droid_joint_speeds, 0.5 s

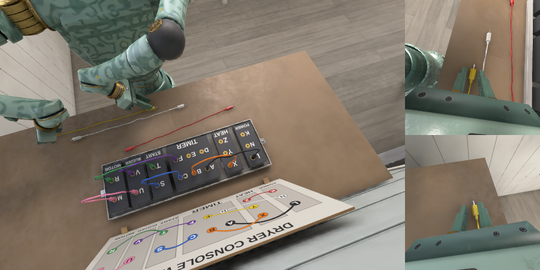R joints 111 56 -128 129 124 -139 35, 355 -395 878, -11 -70 -71, -99 1 14, 24. L joints 110 -13 -115 101 142 -122 65, 342 17 877, 12 58 -80, 99 0 15, 25. Torso joints 262. Base. Camera 790 113 1534, -36 10 -93, 31 95 -2

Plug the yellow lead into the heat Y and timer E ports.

[-0.15, 0.03, -0.04, 0.09, -0.36, 0.07, 0.21, 0.78, -0.18, 0.03, -0.03, -0.22, 0.02, -0.04, -0.26, 0.77, 0.000, 0.000, 0.000, 0.000]
